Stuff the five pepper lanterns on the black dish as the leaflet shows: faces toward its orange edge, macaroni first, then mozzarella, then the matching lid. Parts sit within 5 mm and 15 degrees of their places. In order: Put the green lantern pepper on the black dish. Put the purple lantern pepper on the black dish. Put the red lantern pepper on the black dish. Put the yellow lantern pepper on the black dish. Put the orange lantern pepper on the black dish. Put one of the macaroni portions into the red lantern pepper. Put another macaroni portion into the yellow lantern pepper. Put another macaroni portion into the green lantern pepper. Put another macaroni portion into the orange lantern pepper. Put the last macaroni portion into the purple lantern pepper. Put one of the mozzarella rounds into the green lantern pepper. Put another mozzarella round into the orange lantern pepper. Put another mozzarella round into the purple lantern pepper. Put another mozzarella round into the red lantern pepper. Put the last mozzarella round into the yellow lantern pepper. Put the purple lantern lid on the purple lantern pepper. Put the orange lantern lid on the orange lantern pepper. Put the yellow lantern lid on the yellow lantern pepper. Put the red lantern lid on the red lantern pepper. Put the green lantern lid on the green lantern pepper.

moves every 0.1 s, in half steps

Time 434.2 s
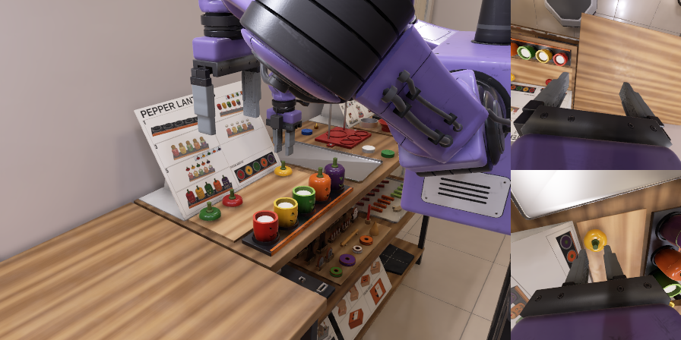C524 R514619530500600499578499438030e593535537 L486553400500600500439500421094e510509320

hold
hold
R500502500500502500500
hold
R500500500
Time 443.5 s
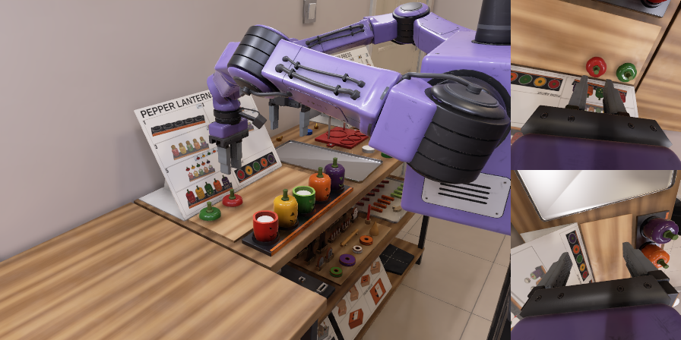C524 R518603532500600500579500438094e600529538 L478614485501600500439500421030e500531408

L500560498500502502500
L500532500
L500510500
hold
hold
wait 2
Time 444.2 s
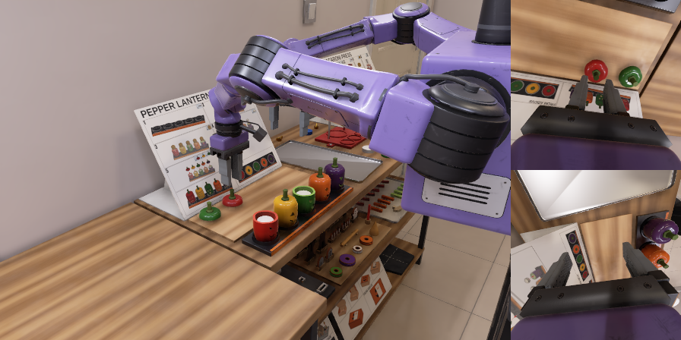C524 R518603532500600500579500438094e600529538 L478620485500600500438500422030e500535409

hold
L500518500
L500536498
L500552498e499536504
L500552500
L500542500
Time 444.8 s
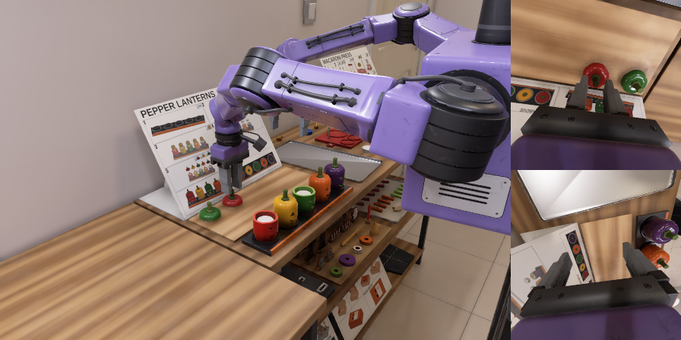C524 R518603532500600500579500438094e600529538 L478627484500600500438500422030e500539410

L500528500
hold
L502506500
hold
hold
hold
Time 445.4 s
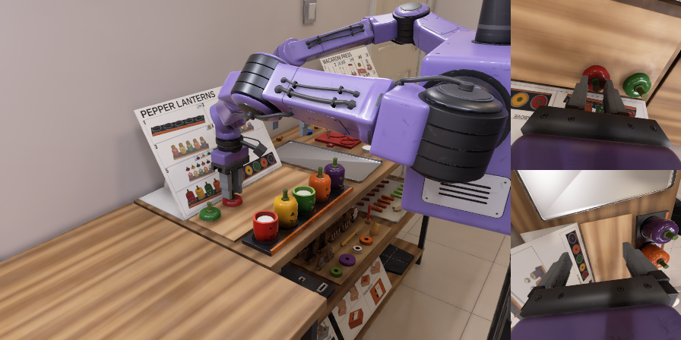C524 R518603532500600500579500438094e600529538 L478630484500600500438500422030e500541411

L500500500500500500478
hold
hold
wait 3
L500480500
L500458500
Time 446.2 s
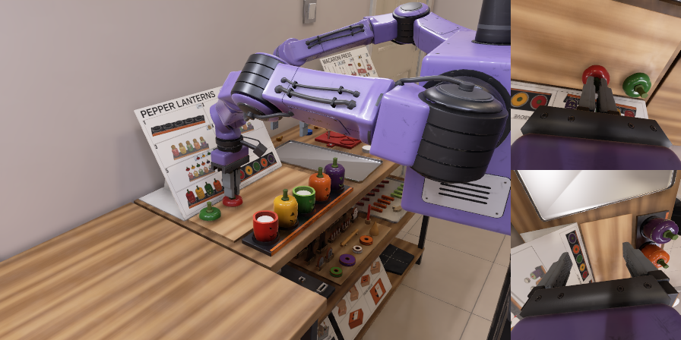C524 R518603532500600500579500438094e600529538 L478630484500600500438500422010e500541411

L501424496
L507402488
L519402460e480412447
L534418431e472408424
L549448403
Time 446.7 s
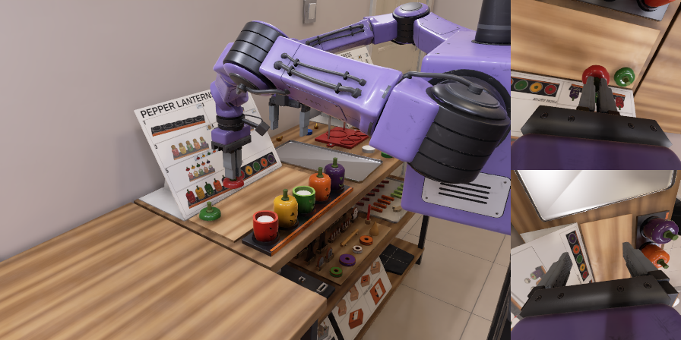C524 R518603532500600500579500438094e600529538 L480613480500600500438500422010e498527404

L558472386
L563490376
L565498374e487438402
L565500376e492446405
L560500381e496456410
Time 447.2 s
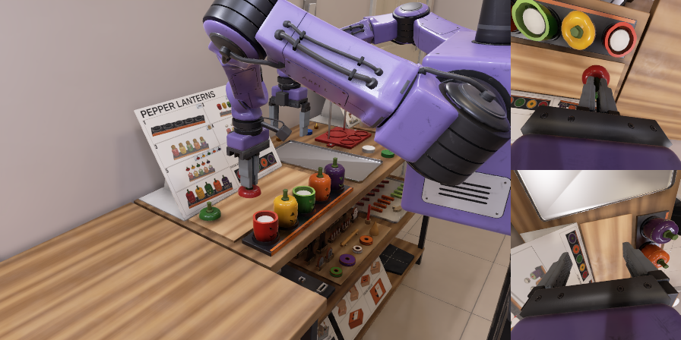C524 R518603532500600500579500438094e600529538 L492610457499600501438500422010e494512385

L551500400
L540502422
L527502452
L514502474
hold
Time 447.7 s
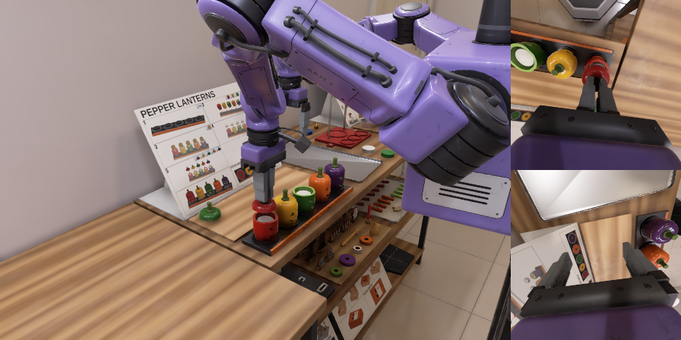C524 R518603532500600500579500438094e600529538 L500610443500600500438500422010e495507374

hold
hold
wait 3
L500510500
L502522500
L502530500
